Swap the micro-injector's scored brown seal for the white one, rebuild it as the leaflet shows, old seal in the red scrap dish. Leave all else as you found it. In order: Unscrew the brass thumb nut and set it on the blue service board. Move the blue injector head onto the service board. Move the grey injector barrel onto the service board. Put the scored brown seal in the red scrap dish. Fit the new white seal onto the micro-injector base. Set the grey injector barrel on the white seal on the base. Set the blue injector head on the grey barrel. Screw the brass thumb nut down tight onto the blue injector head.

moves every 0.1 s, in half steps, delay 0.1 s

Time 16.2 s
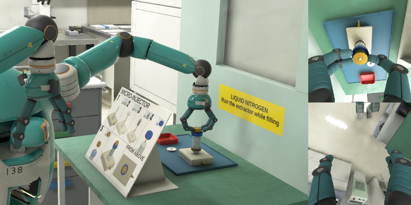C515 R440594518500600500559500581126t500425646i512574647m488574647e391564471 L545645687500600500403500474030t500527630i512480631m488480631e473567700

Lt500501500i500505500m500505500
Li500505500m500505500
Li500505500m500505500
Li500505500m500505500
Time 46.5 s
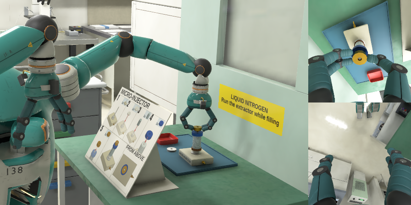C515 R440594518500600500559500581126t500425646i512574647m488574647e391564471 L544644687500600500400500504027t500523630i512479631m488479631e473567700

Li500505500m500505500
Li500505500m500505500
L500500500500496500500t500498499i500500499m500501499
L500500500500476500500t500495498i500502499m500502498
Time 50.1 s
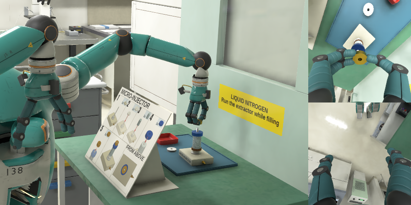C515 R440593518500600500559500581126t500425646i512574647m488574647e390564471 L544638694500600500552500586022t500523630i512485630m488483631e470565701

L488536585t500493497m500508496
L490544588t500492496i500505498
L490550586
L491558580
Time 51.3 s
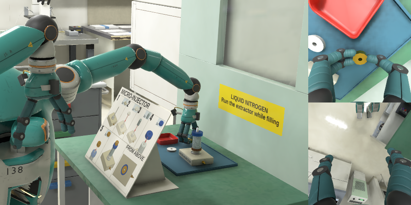C515 R440594518500600500559500581126t500425646i512574647m488574647e391564471 L539672729500600500551500586022t500523630i512485630m488483631e484578694

Lt500501500i500499500m500499500
Lt500502500i500498500m500498500
Lt500504500i500497500m500497500
Lt500505500i500496500m500496500
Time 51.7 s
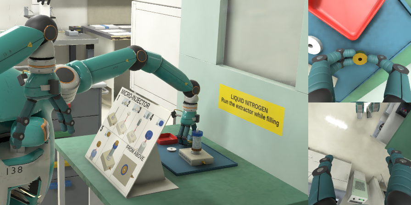C515 R440594518500600500559500581126t500425646i512574647m488574647e391564471 L539673729500600500551500586026t500525630i512483630m488481631e484578694

Lt500508501i500488500m500490500
Lt500504500i500490500m500492500
Lt500501500
hold
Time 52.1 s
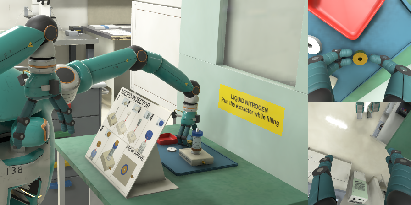C515 R440594518500600500559500581126t500425646i512574647m488574647e391564471 L539673729500600500551500586041t500531630i512473630m488472631e484578694

hold
hold
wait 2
L500482500
L500462498500504500500t500503500i500496500m500496500
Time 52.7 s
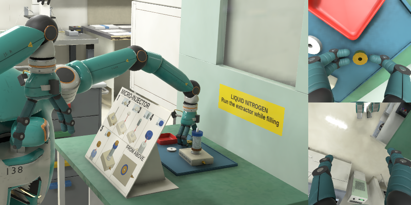C515 R441594518500600500559501581126t500425646i512574647m488574647e391564471 L539670729500600500551500586041t500530630i512472630m488472631e483578695

L500448486500520500500
L501442468500538500500t500503500
L504438448500554500500
L509436433500562500500
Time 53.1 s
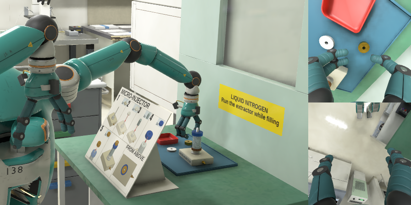C515 R440594518500600500559501581126t500425646i512574647m488574647e391564471 L540659723500600500571500570047t500532630i512468630m488468631e476570698

L510438425500566500500
L509440420500566502500
L509444418500566502500
L511446417500566500500
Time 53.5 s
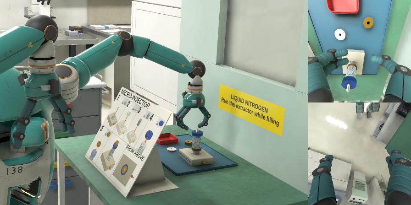C515 R440594518500600500559501581126t500425646i512574647m488574647e391564471 L542646705500600500596500528048t500533630i512468630m488468631e471566701

L511450421500562500500
L510458427500554502500
L507474442500542502500
L504488460500528500500
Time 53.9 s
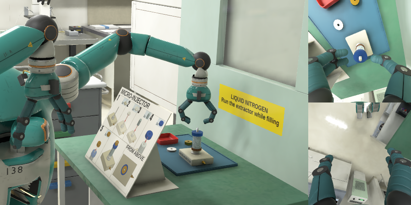C515 R440594518500600500559501581126t500425646i512574647m488574647e391564471 L544637689500600501599500485048t500533630i512468630m488468631e472565700

L501496480498514500500
hold
hold
L500500502500500500500
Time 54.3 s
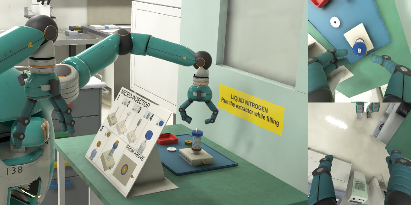C515 R440594518500600500559501581126t500425646i512574647m488574647e391564471 L544637687500600500598500481048t500533630i512468630m488468631e472565700

L502502500
L502516500
L500532500
L500544500
L500548500
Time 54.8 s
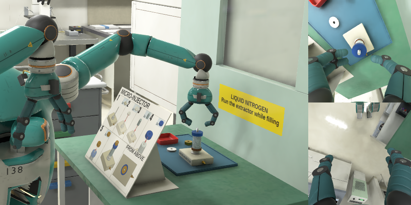C515 R440594518500600500559500581126t500425646i512574647m488574647e391564471 L545641687500600500598500481048t500533630i512468630m488468631e473566699

L500538500
L500524500
L500512500
hold
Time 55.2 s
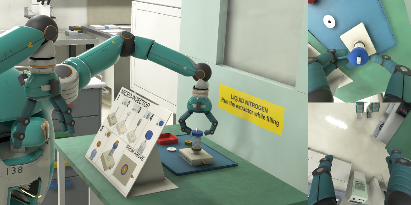C515 R440594518500600500559500581126t500425646i512574647m488574647e391564471 L545649688500600500598500481048t500533630i512468630m488468631e474567698

hold
Lt500497500i500504500m500504500
Lt500496500i500505500m500505500
hold
Lt500494500i500505500m500505500
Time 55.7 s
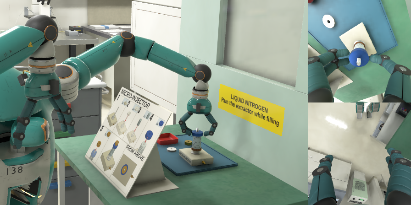C515 R440594518500600500559501581126t500425646i512574647m488574647e391564471 L545649688500600500598500481041t500530630i512472630m488472631e474567698

Li500505500m500505500
Lt500496500m500505500
Lt500502500i500505501m500501500
Lt500501499i500501500m500501499
Lt500498498i500501499m500503498
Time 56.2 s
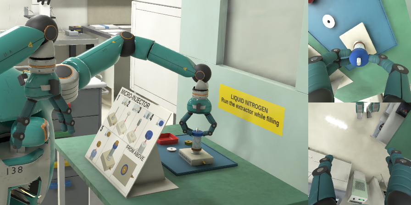C515 R440594518500600500559500581126t500425646i512574647m488574647e391564471 L545649688500600500598500481035t500528630i512476631m488475631e474567698

Lt500495498i500502498m500504498
Lt500497499i500501499m500503499
Lt500496499i500503499m500504499
hold
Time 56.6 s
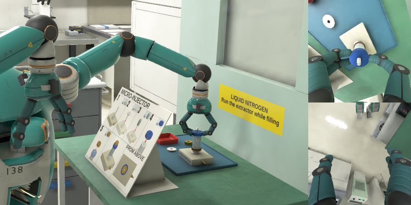C515 R440594518500600500559501581126t500425646i512574647m488574647e391564471 L545649688500600500598500481033t500526629i512476630m488475630e474567698

hold
L500490498
L500478498i500503499
L500460500m500505499
L499450504t500496499
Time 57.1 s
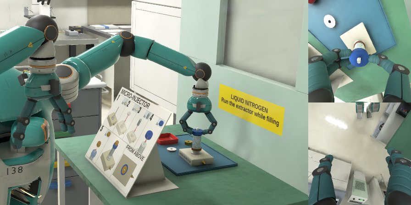C515 R440594518500600500559501581126t500425646i512574647m488574647e391564471 L545646687500600500598500481033t500526629i512476630m488475631e473566699

L501460518i500504499
L504480537t500495498
L506508562m500505498
L507536580
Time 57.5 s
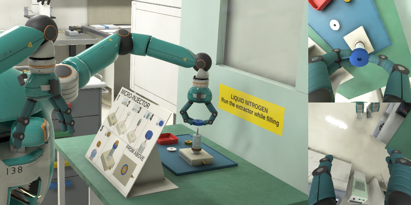C515 R440594518500600500559500581126t500425646i512574647m488574647e391564471 L545640695500600500598500481032t500526629i512477630m488476631e472565699

L507560580
L509576572
L507590556
L506598541
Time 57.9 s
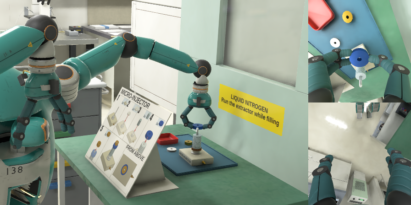C515 R440594518500600500559500581126t500425646i512574647m488574647e391564471 L547653709500600500598500481032t500526629i512477630m488476631e479570697

L502590523
L500576510e534530479
L501554504e523522483
L502530498t500496499i500503499m500504499
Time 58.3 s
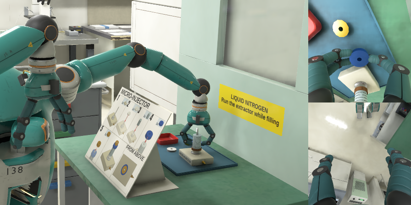C515 R440594518500600500559501581126t500425646i512574647m488574647e391564471 L547672714500600500598500481032t500526629i512477630m488476631e486577692

L498514502500500500500t500499500i500501500m500501500
Lt500501500i500499500m500499500
Lt500502500i500498500m500498500
Lt500503500i500496500m500496500
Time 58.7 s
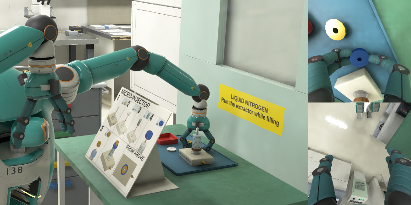C515 R440594518500600500559500581126t500425646i512574647m488574647e391564471 L547674714500600500598500481035t500527629i512476630m488475630e486578692

Lt500505501i500495500m500495500
Lt500507501i500491500m500492500
Lt500507501i500491500m500492500
Lt500507501i500492500m500493500
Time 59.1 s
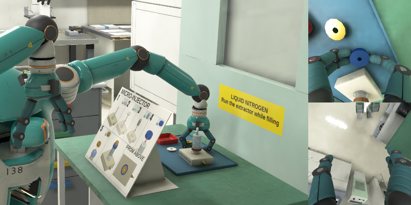C515 R440594518500600500559500581126t500425646i512574647m488574647e391564471 L547674714500600500598500481044t500531629i512471630m488470630e486578692

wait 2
Lm500499501
Lm500500501
Lt500502502i500502501m500502501
Lt500501502i500503501
L500500500t500496500i500507500m500506500
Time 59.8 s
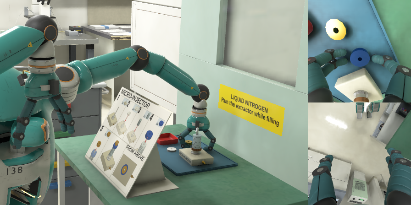C515 R440594518500600500559500581126t500425646i512574647m488574647e391564471 L547673714500600500598500481053t500535630i512465631m488466631e486578692

L500486500t500497500i500504499m500504499
L500466500500494500500t500495500i500504499m500504499
L500446500500472500500t500494498i500504499m500504499
L498438498500448500500
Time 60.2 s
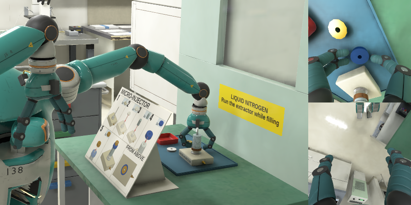C515 R440594518500600500559501581126t500425646i512574647m488574647e391564471 L547667714500600500599500489042t500530630i512471630m488471630e483575694

L497432491500432500500t500498499i500500501m500500501
L498430488500426502500t500501501i500500501m500500501
L497430481500424502500
L496430473500422500500
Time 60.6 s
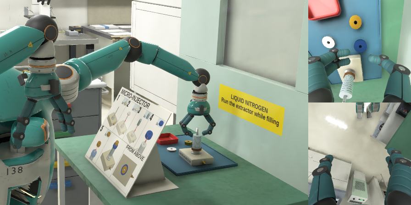C515 R440594518500600500559501581126t500425646i512574647m488574647e391564471 L547654712500600500594500534040t500529629i512472631m488472631e477569697

L495436465500422500500
L495442457500422502500
L495452444500422502500
L494462438500424500500
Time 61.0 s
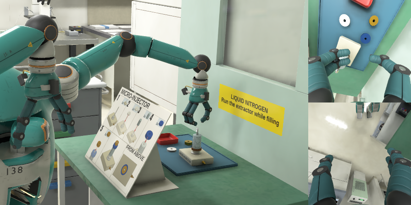C515 R440594518500600500559501581126t500425646i512574647m488574647e391564471 L546640703500600500560500580040t500529630i512472631m488472631e472566700

L494478436500428500500
L493490440500432502500
L495500453500446502500e502506500
L499508469500464500500
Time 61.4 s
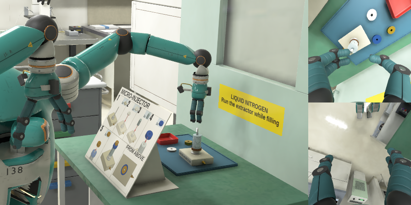C515 R440594518500600500559501581126t500425646i512574647m488574647e391564471 L544636689500600500509500600040t500529630i512472631m488472631e472565700

L500508486500482500500
L499504496
hold
hold
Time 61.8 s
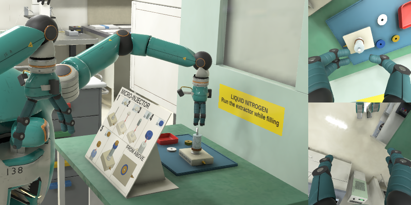C515 R440594518500600500559501581126t500425646i512574647m488574647e391564471 L544637687500600500501500600040t500529630i512472631m488472631e472566700

L500512500
L502528500
L502546500
L500554500
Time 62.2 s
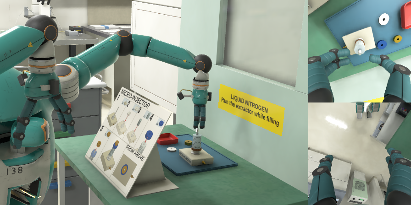C515 R440594518500600500559500581126t500425646i512574647m488574647e391564471 L545643687500600500501500600040t500529630i512472631m488472631e473566699

L500552498
L500542500
L502530500
L500520500
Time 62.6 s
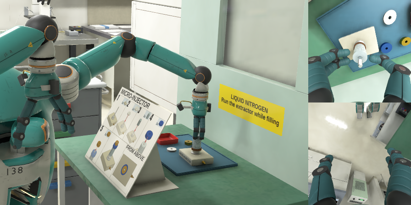C515 R440594518500600500559500581126t500425646i512574647m488574647e391564471 L545652687500600500501500600040t500529630i512472631m488472631e475567698

L500510500
hold
hold
Lt500495500i500504500m500504500
Li500505500m500505500
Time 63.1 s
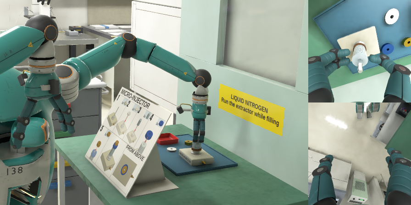C515 R440594518500600500559501581126t500425646i512574647m488574647e391564471 L545653687500600500501500600039t500529630i512473631m488472631e476568698

Lt500495500i500505500m500505500
Lt500497500i500505500m500505500
Li500505500m500505500
Lt500498500i500505500m500505500
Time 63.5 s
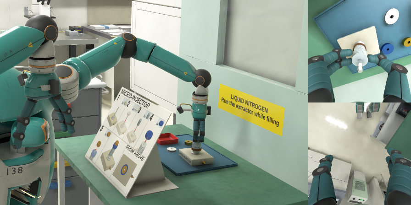C515 R440594518500600500559501581126t500425646i512574647m488574647e391564471 L545653687500600500501500600028t500524630i512479631m488478631e476568698

Lt500497500i500505500m500505500
Lt500502500i500501500m500505500
Lm500505500
Lt500499498i500502499m500501499
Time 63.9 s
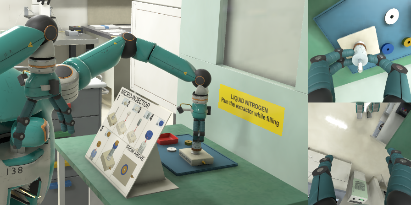C515 R440594518500600500559500581126t500425646i512574647m488574647e391564471 L545653687500600500501500600026t500525630i512481631m488483631e476568698

Lt500495498i500503499m500501499
Lm500500499
Lt500497499
Lt500497499i500503499m500502499
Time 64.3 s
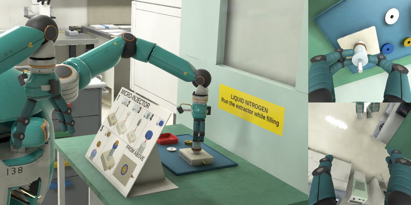C515 R440594518500600500559501581126t500425646i512574647m488574647e391564471 L545653687500600500501500600024t500523629i512481631m488482631e476568698

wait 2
L500490500t500495498i500505498m500504498
L500478500
L500456500
L498436500
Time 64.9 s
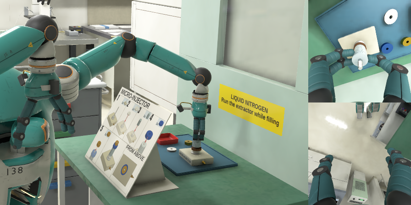C515 R440594518500600500559501581126t500425646i512574647m488574647e391564471 L545650687500600500502500600023t500522629i512481631m488483631e474567698

L498422500
L498418502
L492436501
L479462503
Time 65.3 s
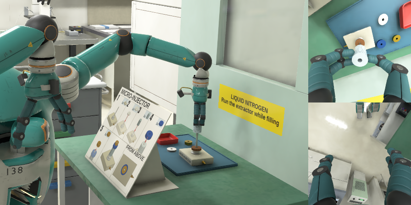C515 R440594518500600500559501581126t500425646i512574647m488574647e391564471 L544634687500600500502500600023t500522629i512481631m488483631e471565700

L459500502e464496521
L443532503e451496527
L437562504e452494523
L438584506e463494516
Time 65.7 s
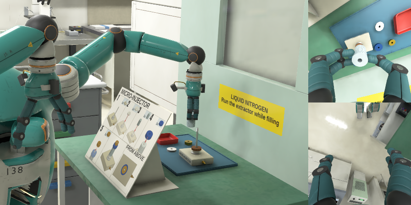C515 R440594518500600500559500581126t500425646i512574647m488574647e391564471 L535636688500600500502500600023t500522629i512481631m488483631e462563705

L449594504t500496499e480498509
L461596502t500495499i500506498e496502501
L471590502i500506497m500504498e511504496
L482574501e517506495
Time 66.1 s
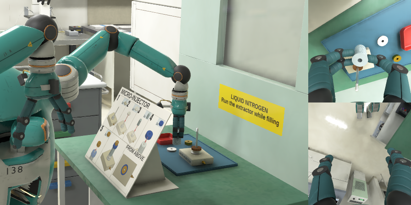C515 R440594518499600500559500581126t500425646i512574647m488574647e391565471 L524656688500600500501500600023t500522630i512481631m488483631e461564705

L492550501t500495498
L498532502t500496499i500505498m500503499
L500514502t500499499i500502499m500501499
Lt500501500i500499500m500499500
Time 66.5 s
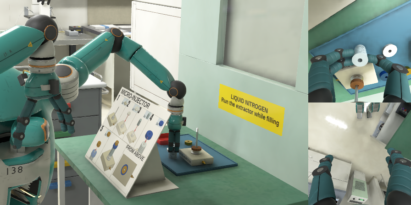C515 R440594518500600500559501581126t500425646i512574647m488574647e391564471 L522666689500600500501500600023t500522630i512481631m488483630e463564704

Lt500502500i500498500m500497500
Lt500503500i500496500m500496500
Lt500505500i500495500m500495500
Lt500507500i500492500m500491500
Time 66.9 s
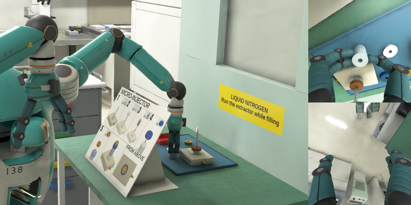C515 R440594518500600500559501581126t500425646i512574647m488574647e391564471 L522666689500600500501500600030t500526630i512478631m488480630e463564704

Lt500504500
hold
hold
Lt500499500
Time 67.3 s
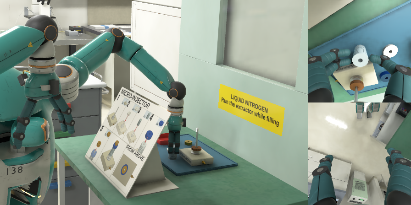C515 R440594518500600500559501581126t500425646i512574647m488574647e391564471 L522666689500600500501500600040t500529630i512472631m488472631e463564704

hold
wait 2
L500482500
L500464500500502500500t500503500i500497500m500497500
L502458498500506498500
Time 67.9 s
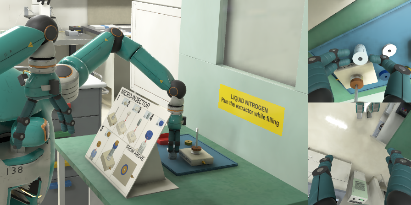C515 R440594518500600500559501581126t500425646i512574647m488574647e391564471 L522662689500600500502500600041t500529630i512471631m488472631e461564705

L504464499500512500500
L510464500500522500500
L516462501500530500500
L522462500500534500500
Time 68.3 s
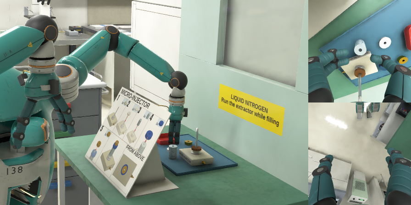C515 R440594518500600500559501581126t500425646i512574647m488574647e391564471 L525654688501600500517500599045t500532630i512469631m488469631e459563706

L529464497500536502500
L531466497500536502500
L531468497500534500500e515510496
L533468497500534500500
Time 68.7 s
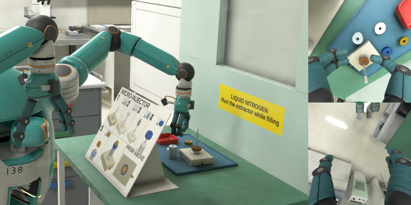C515 R441594518500600500559501581126t500425646i512574647m488574647e391564471 L531646688500600500542500591046t500532630i512469631m488469631e462564705

L535468497500536500500
L535470497500536500500
L535472497500534500500
L535476497500532500500
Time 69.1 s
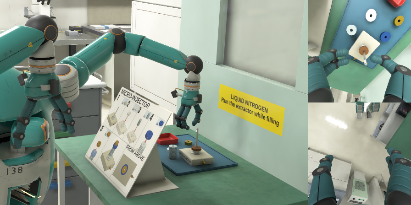C515 R440594518500600500559501581126t500425646i512574647m488574647e391564471 L538640688500600500564500576046t500532630i512469631m488469631e467565703

L533480497500530500500
L527488498500524500500
L516496499500516500500
L508500499
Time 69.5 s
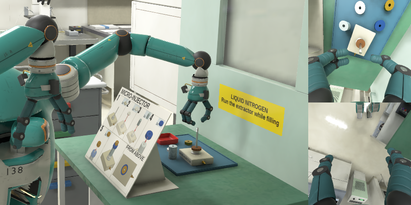C515 R440594518500600500559501581126t500425646i512574647m488574647e391564471 L544637687500600500577500563046t500532630i512469631m488469631e472566700

hold
hold
hold
L500520500
L500542500
